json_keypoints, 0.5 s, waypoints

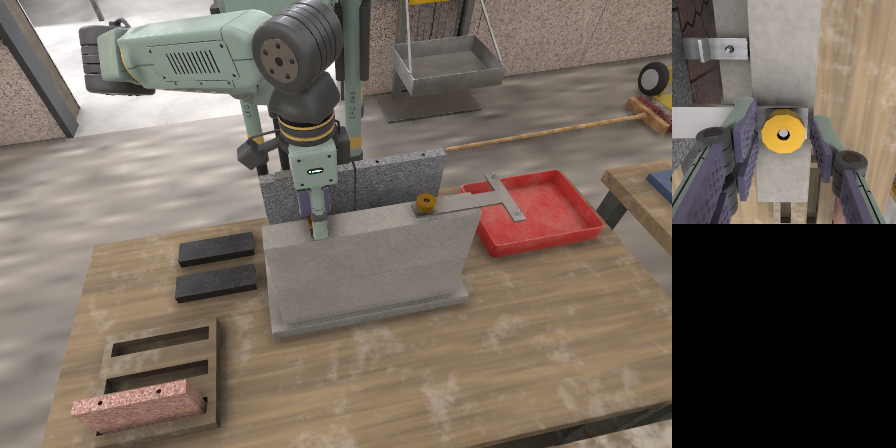R 646 117 286, 0 0 -100, 96 27 0, 37. Base. Camera 1032 190 711, -66 -8 -75, -8 100 -4
{"arm": {"points": [646.2, 116.7, 405.7, 618.9, 109.3, 285.7, 673.8, 124.5, 285.8]}, "base": [0.0, 0.0, 0.000]}

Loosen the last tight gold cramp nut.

{"arm": {"points": [646.2, 116.6, 405.6, 636.7, 114.1, 285.6, 656.0, 119.5, 285.7]}, "base": [0.0, -0.2, 0.000]}
